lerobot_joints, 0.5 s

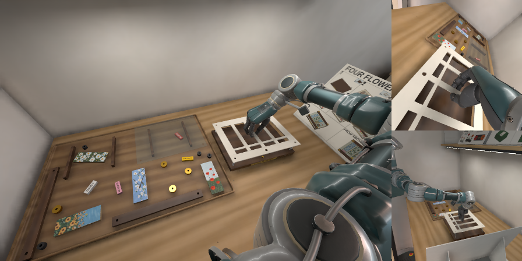R joints 80 102 -95 82 132 -77 -95, 319 -532 71, -2 0 -100, 41 91 0, 11, tips 15 34 125, 23 59 126, 6 60 125, -10 41 59, -22 40 53. Torso joints 640. Base. Head -38 46. Camera 114 -56 562, 55 -42 -72, -61 -79 0
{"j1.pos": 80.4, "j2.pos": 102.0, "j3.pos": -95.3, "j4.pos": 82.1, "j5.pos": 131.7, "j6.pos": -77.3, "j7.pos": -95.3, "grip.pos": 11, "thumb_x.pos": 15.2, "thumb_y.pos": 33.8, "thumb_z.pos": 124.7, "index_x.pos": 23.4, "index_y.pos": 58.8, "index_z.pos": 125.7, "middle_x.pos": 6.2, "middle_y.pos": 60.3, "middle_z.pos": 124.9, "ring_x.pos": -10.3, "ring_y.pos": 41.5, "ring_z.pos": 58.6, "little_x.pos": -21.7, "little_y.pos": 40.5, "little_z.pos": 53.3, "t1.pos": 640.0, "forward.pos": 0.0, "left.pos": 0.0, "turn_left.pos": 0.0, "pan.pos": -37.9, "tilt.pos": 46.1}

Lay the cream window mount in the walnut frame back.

{"j1.pos": 80.2, "j2.pos": 101.8, "j3.pos": -95.6, "j4.pos": 81.8, "j5.pos": 131.9, "j6.pos": -77.0, "j7.pos": -95.6, "grip.pos": 0, "thumb_x.pos": 15.9, "thumb_y.pos": 41.3, "thumb_z.pos": 123.2, "index_x.pos": 22.5, "index_y.pos": 53.8, "index_z.pos": 124.1, "middle_x.pos": 6.1, "middle_y.pos": 58.1, "middle_z.pos": 124.0, "ring_x.pos": -10.5, "ring_y.pos": 41.7, "ring_z.pos": 58.4, "little_x.pos": -21.3, "little_y.pos": 40.4, "little_z.pos": 53.1, "t1.pos": 640.0, "forward.pos": 0.0, "left.pos": 0.0, "turn_left.pos": 0.0, "pan.pos": -37.9, "tilt.pos": 46.1}
